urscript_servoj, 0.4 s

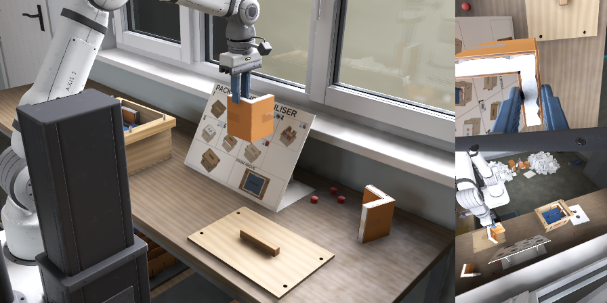R joints 95 23 86 0 70 -94, 10 -551 342, 0 0 -100, 2 100 0, 23. Torso joints 490. Base. Camera -802 320 758, 63 -64 -44, -71 -70 1
servoj([1.6591, 0.4015, 1.5091, -0.0051, 1.2278, -1.6403])
rq_move(202)
set_torso([0.490])
set_base([0.000, 0.000, 0.0000])

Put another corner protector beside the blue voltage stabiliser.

servoj([1.4697, 0.3355, 1.6078, -0.0055, 1.1961, -1.4592])
rq_move(255)
